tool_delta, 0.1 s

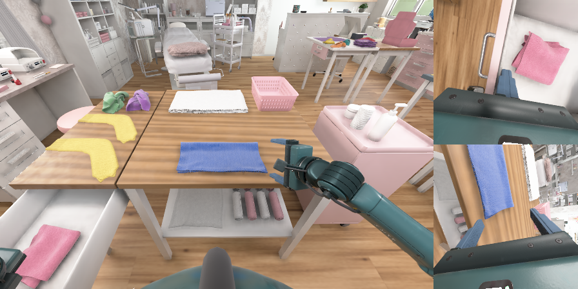R 181 380 383, -29 51 81, -1 -85 53, 100. L -492 522 86, -36 93 1, 0 -1 100, 0. Base. Head 0 40. Camera 1279, 0 64 76, 100 0 0

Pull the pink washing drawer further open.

R500500500500500500500 L501492500501500500500 B500500500
